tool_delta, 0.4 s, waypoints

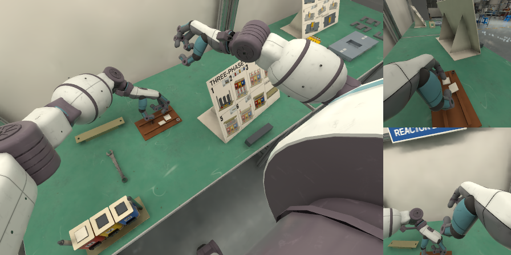R -47 398 573, -74 68 -1, -29 -31 90, 17, tips 24 32 133, 26 84 135, 9 54 93. L -156 700 527, 29 86 -42, -83 0 -56, 20, tips 24 -30 133, 25 -86 135, 8 -54 93. Base. Camera 1500, 0 83 55, 100 0 0

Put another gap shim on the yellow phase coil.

R501500501500500500501t500500500i500500500m500500500 L497499504500499500501t500500500i500499500m500500501 B500500500
